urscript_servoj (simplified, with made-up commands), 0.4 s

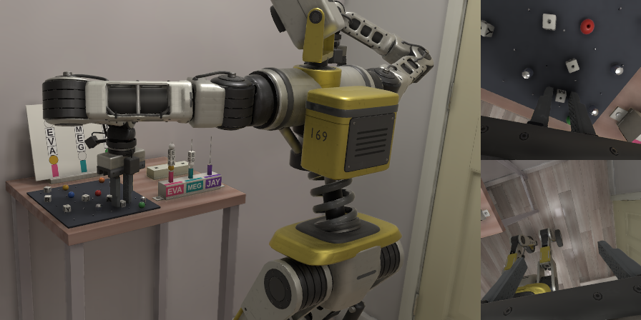R joints 110 72 -71 128 -59 115 -116, 278 -275 271, 0 0 -100, 0 -100 0, 110. L joints 93 72 -111 120 82 -74 66, 356 301 17, 0 0 -100, 29 -96 0, 25. Torso joints 378. Base. Camera -796 860 501, 75 -60 -28, -61 -79 6
right: servoj([1.9270, 1.2596, -1.2434, 2.2404, -1.0318, 2.0001, -2.0211])
right: rq_move(0)
left: servoj([1.6303, 1.2510, -1.9315, 2.0996, 1.4332, -1.2983, 1.1585])
left: rq_move(196)
set_torso([0.378])
set_base([0.000, 0.000, 0.0000])

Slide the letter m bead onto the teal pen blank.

left: servoj([1.6228, 1.2488, -1.9339, 2.0968, 1.4259, -1.2910, 1.1603])
left: rq_move(254)
set_base([0.000, 0.000, 0.0001])
